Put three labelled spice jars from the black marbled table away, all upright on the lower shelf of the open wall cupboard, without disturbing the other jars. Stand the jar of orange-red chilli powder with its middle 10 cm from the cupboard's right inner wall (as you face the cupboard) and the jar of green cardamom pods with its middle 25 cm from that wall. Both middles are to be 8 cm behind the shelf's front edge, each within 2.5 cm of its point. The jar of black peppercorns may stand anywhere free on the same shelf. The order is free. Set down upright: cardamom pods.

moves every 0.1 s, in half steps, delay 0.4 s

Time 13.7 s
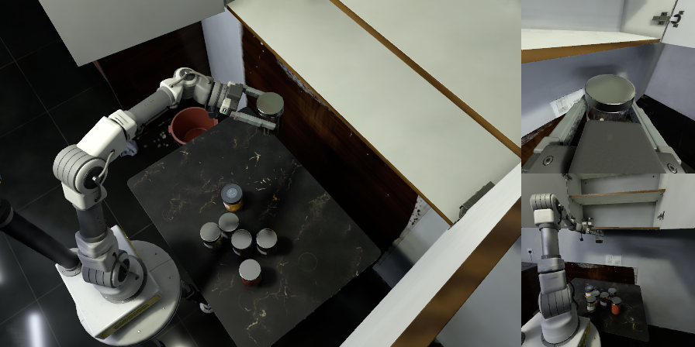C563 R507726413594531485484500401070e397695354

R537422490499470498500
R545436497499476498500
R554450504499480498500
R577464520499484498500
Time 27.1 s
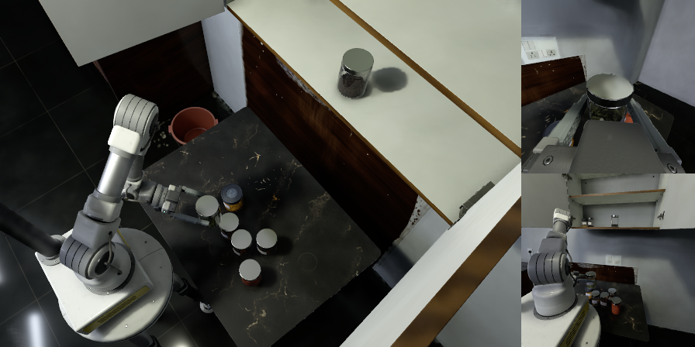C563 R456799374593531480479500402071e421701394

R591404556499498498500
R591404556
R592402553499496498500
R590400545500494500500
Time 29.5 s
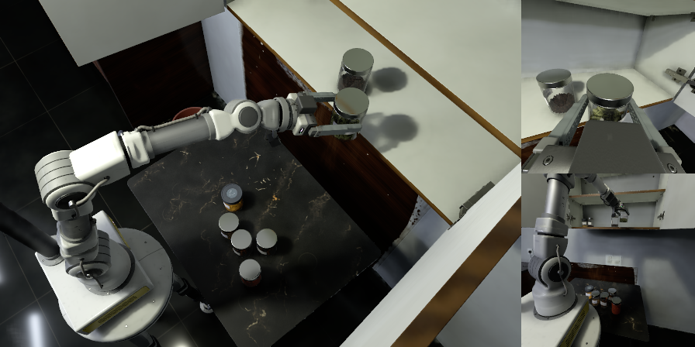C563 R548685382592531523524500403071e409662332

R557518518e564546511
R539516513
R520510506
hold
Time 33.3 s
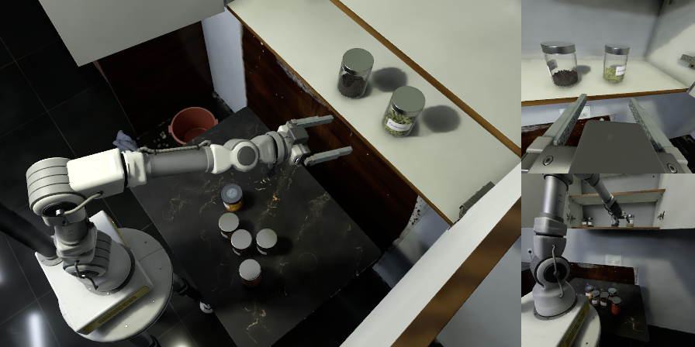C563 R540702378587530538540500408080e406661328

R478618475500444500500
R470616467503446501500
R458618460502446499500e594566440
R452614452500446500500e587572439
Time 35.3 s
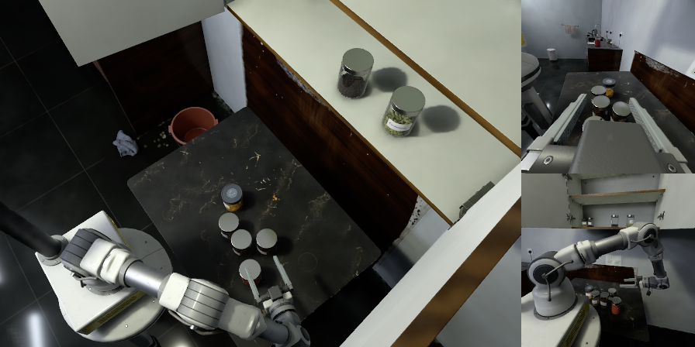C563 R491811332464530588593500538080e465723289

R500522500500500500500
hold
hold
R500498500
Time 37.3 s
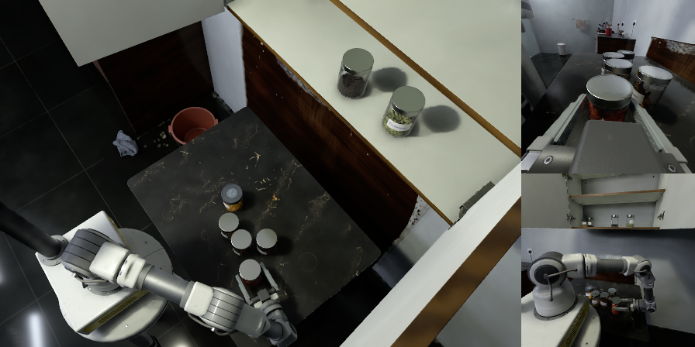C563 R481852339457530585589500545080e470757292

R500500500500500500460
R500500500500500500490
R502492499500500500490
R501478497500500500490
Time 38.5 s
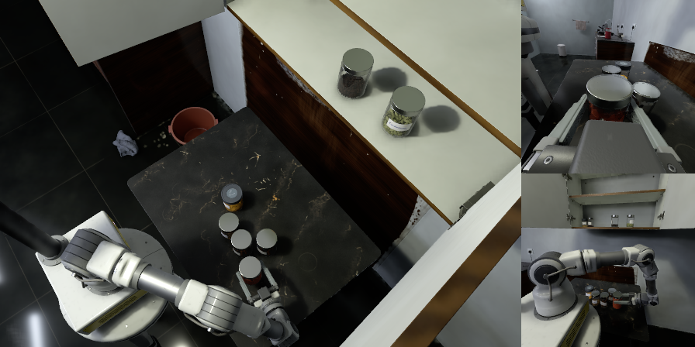C563 R482836338457530585589500545071e469744290

R558378526502526499500e465412509
R572382533503532501500e465420514
R582386536501536502500
R587394538500538500500
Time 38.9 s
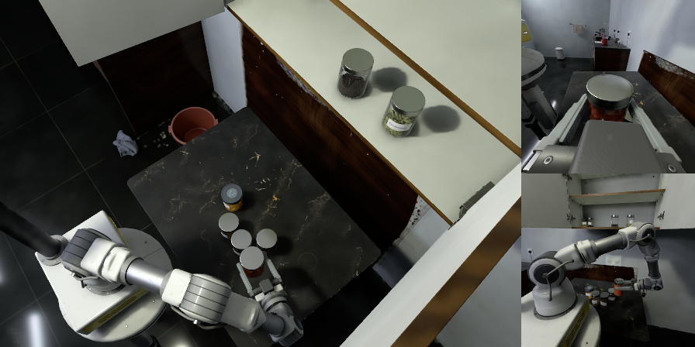C563 R485809338461531587591500541071e465720291

R592396540500540500500
R593398541502542499500
R595398541502544499500
R593398537500546500500
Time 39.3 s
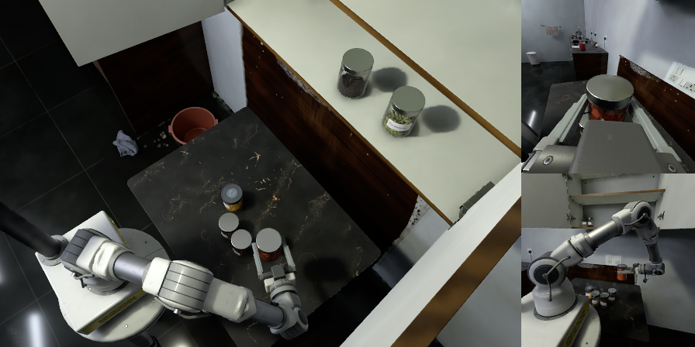C563 R500786345481530593598500519071e458703294

R591394531500546500500
R587388527500548500500
R582384522500552500500
R577380516500554500500
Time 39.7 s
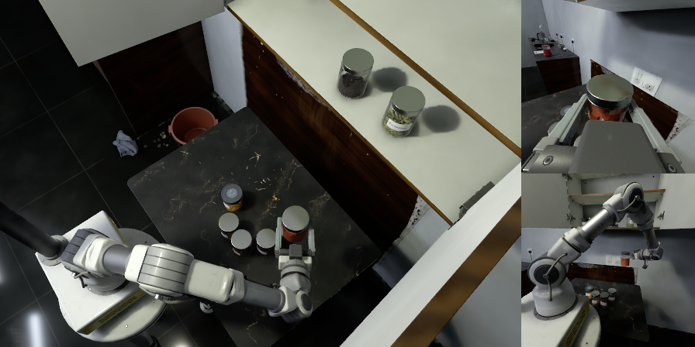C563 R519765353509530595600500490071e450691299

R569378506500554500500
R563376498500554500500
R551376490499554498500
R543376483499556498500
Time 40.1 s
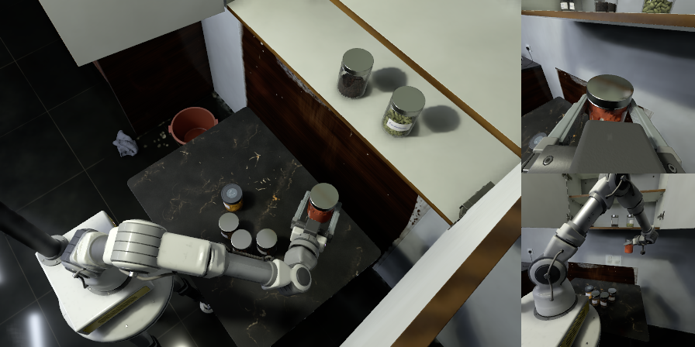C563 R536743358541530586590500457071e440679307

R538378476500554500500
R538386476500550500500
R539402480499544498500
R535422486499536498500
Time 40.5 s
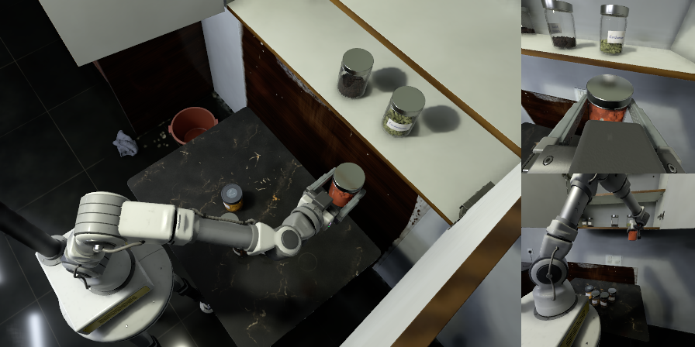C563 R548718358570530565568500427071e426668316

R535438491499528498500
R536452492502522499500
R546458495502520499500
R561460499502520499500
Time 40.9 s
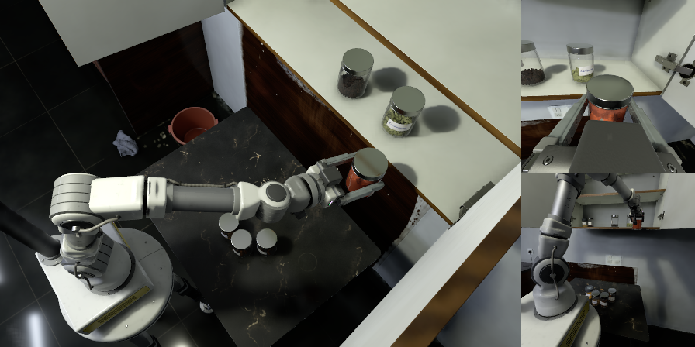C563 R555697354587531539541500409071e416664323

R584468506500518500500
R610486516
R622502522501506497500
R616512520
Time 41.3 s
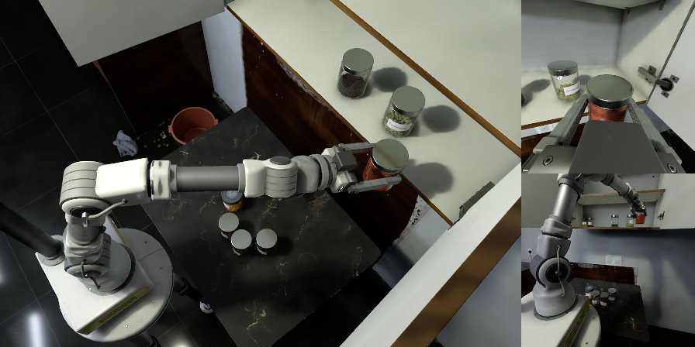C563 R563687352592530525526500404071e419665329

R596514518
R571516512
R547514503
R529510502
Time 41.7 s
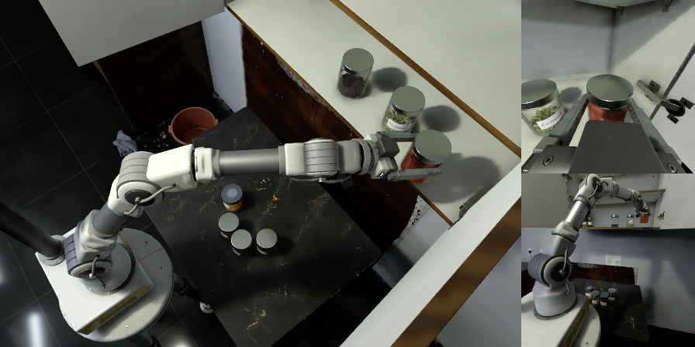C563 R585685356593531518519500402071e438676339

R516506502
R507504501500500500500
hold
hold
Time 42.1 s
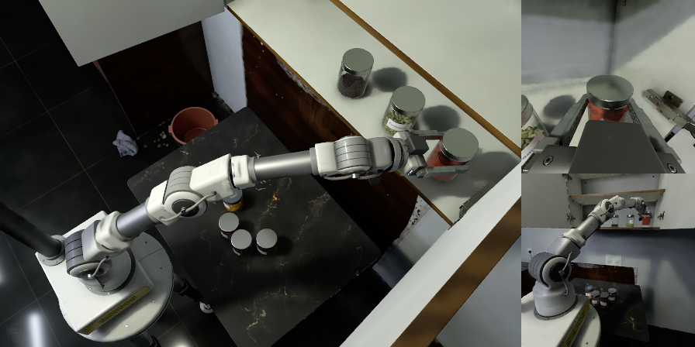C563 R599689358594530518519500402071e457695341

R500496500
hold
hold
hold
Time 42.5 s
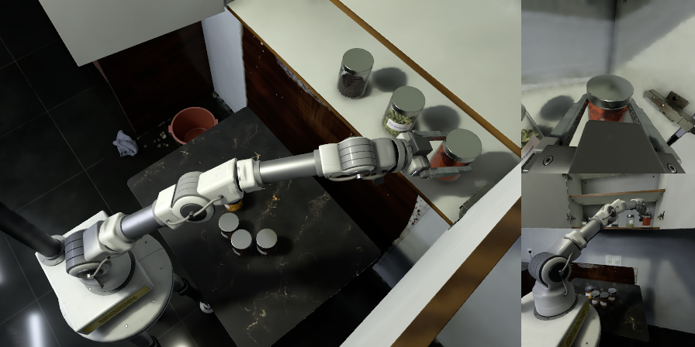C563 R600690359593530518519500402071e460699340

R497502499
R497506499
R497510499
R498512501
R498510501
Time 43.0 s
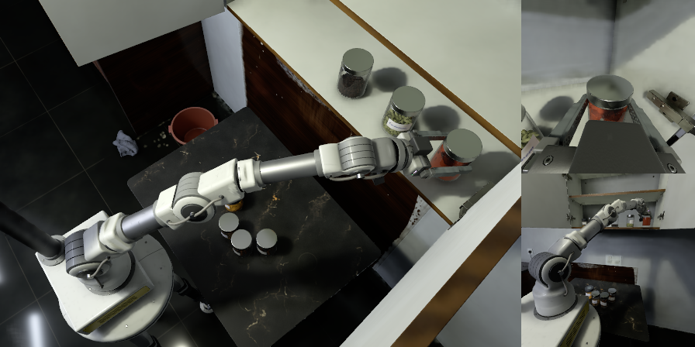C563 R600690359594530518519500402071e460700340

R498506501
R500504500
R500504500
hold
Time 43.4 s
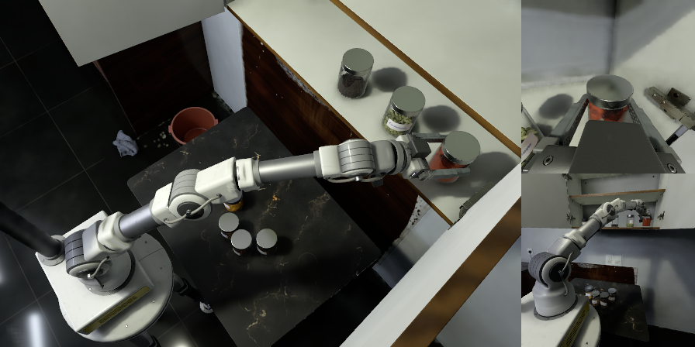C563 R600692358594530518519500402071e459697341

R500504500
hold
hold
R500500500500500500500
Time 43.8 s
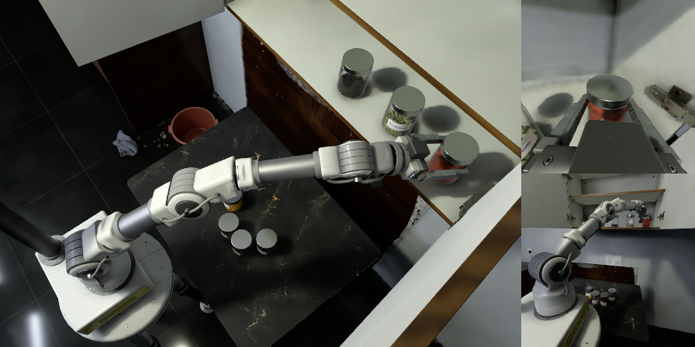C563 R600693359594530518519500402071e458696341

hold
hold
hold
R500500500500500500510
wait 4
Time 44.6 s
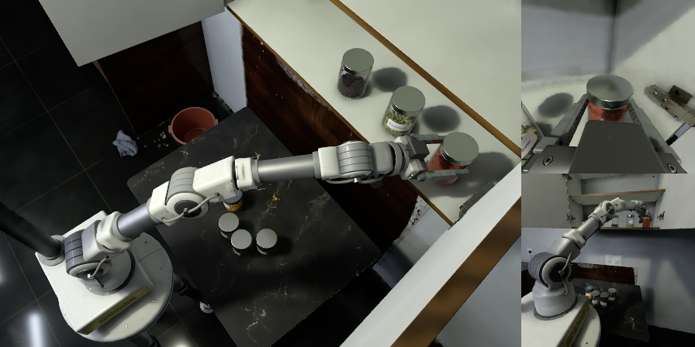C563 R600693359594529518519500402072e458696341

R493500499
R483500497
R466496493
R451492489
R427490485
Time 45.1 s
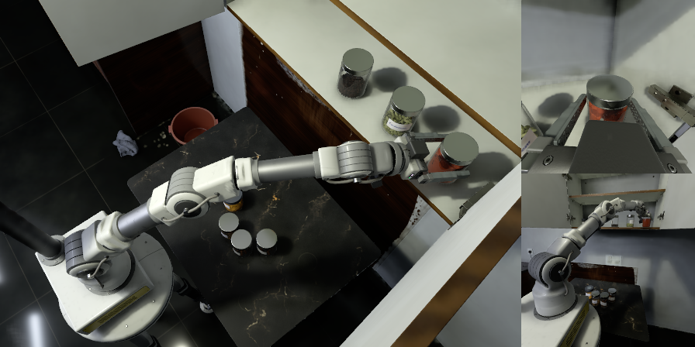C563 R600693359594529518519500402080e458696341

R407488483
R392490480
R392494479
R406500481
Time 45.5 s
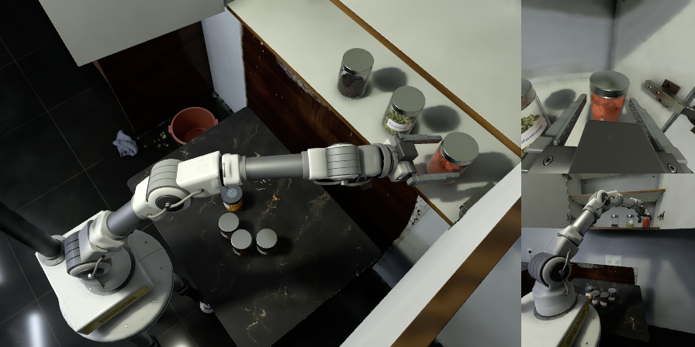C563 R592692357594529518519500402080e450687341

R422500483
R446500487
R464500492
R483500497
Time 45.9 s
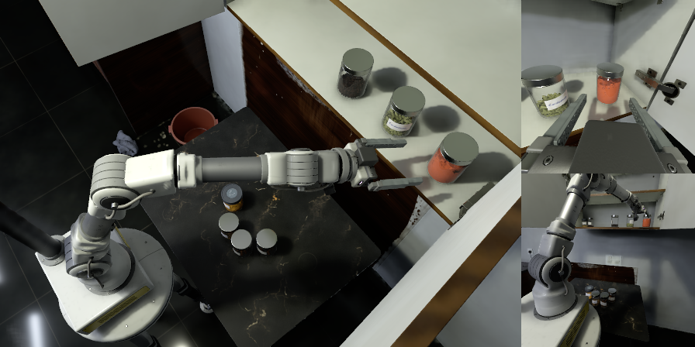C563 R571690353594529518519500402080e429670335

R495502498
hold
hold
hold
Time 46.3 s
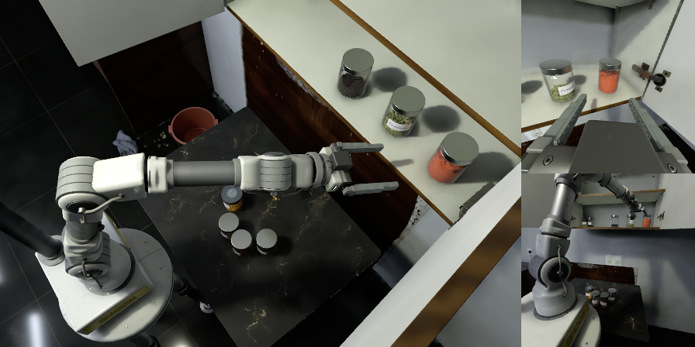C563 R561690351594529518519500402080e417664331

hold
hold
hold
hold
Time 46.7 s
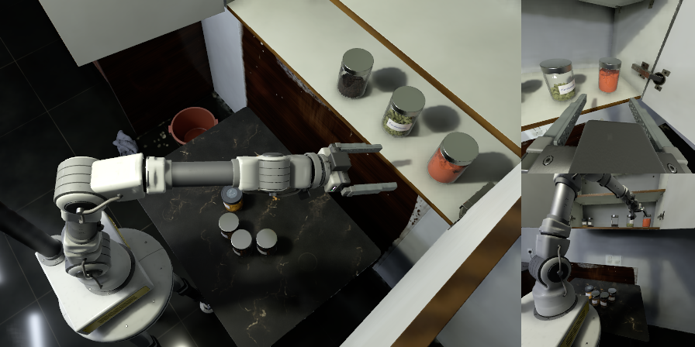C563 R560690351594529518519500402080e416664331

hold
hold
hold
hold
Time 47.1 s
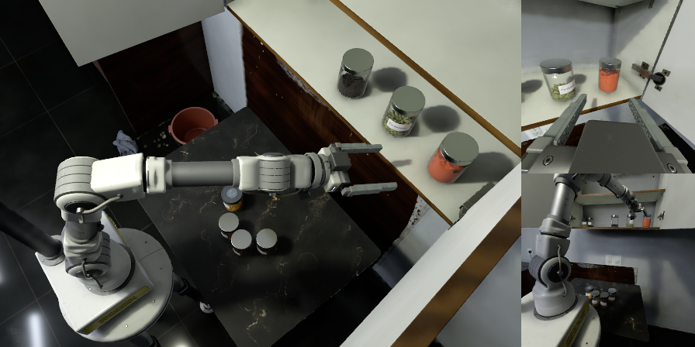C563 R561690351594529518519500402080e416664331

hold
hold
hold
hold
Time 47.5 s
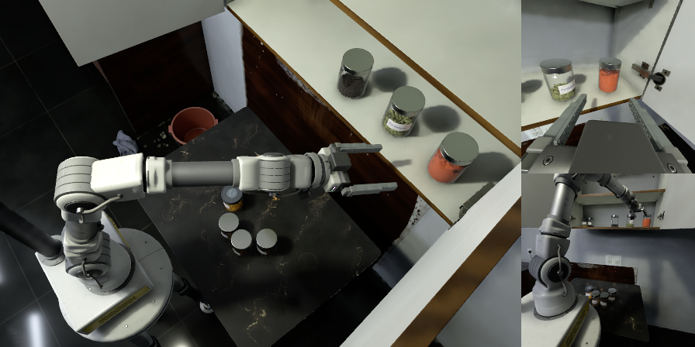C563 R561690351594529518519500402080e416664331

done
